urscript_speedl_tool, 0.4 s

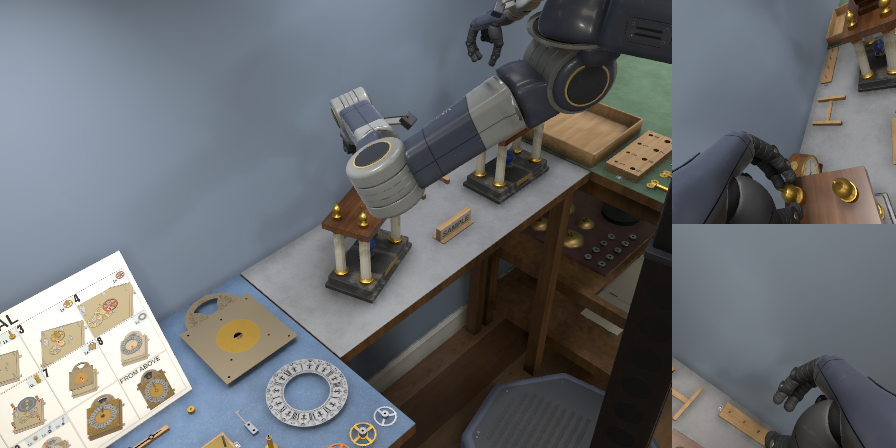R 300 756 1506, 0 100 1, -68 0 73, 28, tips 15 25 125, 24 68 125, 6 68 125, -10 40 66, -21 39 59. L 14 851 1216, 0 100 -1, -10 -1 -99, 21, tips 16 -29 124, 24 -65 126, 7 -65 125, -10 -41 61, -22 -40 55. Base. Camera 1889, -4 63 77, 100 7 0

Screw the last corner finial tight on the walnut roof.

speedl(in_tool([0.000, 0.000, 0.000, 0.00, 0.00, 0.00]), a=5) # right
rq_move(181) # right
set_thumb([0.000, 0.000, 0.000]) # right
set_index([0.000, 0.000, 0.000]) # right
set_middle([0.000, 0.000, 0.000]) # right
set_ring([0.000, 0.000, 0.000]) # right
set_little([0.000, 0.000, 0.000]) # right
speedl(in_tool([0.001, -0.003, 0.000, 0.00, 0.02, -1.51]), a=5) # left
rq_move(198) # left
set_thumb([-0.002, 0.000, 0.000]) # left
set_index([0.000, 0.000, 0.000]) # left
set_middle([0.000, 0.000, 0.000]) # left
set_ring([0.000, 0.006, 0.009]) # left
set_little([0.000, 0.000, 0.003]) # left
set_base([0.000, 0.000, 0.000])
